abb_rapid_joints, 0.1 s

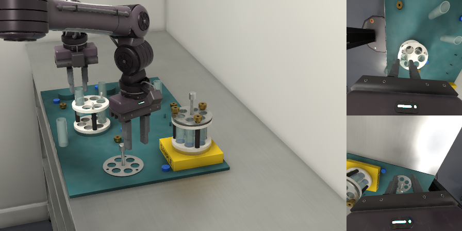R joints 123 60 -133 107 -72 11 23, 451 -334 132, -1 0 -100, -94 -34 1, 35. L joints 114 10 -112 112 -66 15 99, 375 -6 143, 0 1 -100, 100 -1 0, 24. Torso joints 822. Base. Camera 173 -1420 748, 29 85 -44, 95 -32 0
T_ROB_R: MoveAbsJ [122.9,60.3,-133.3,107.1,-72.3,11.0,22.5], vmax, fine, tool0;
T_ROB_R: g_MoveTo 35.3;
T_ROB_L: MoveAbsJ [113.6,10.4,-112.0,111.8,-65.8,15.2,99.5], vmax, fine, tool0;
T_ROB_L: g_MoveTo 24.5;
Set_torso [822.0];
Set_base [0.0,0.0,0.0];

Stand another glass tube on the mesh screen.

T_ROB_L: MoveAbsJ [111.8,9.5,-114.1,111.3,-63.9,12.7,99.5], vmax, fine, tool0;
T_ROB_L: g_MoveTo 15.5;
Set_base [0.0,0.1,0.0];
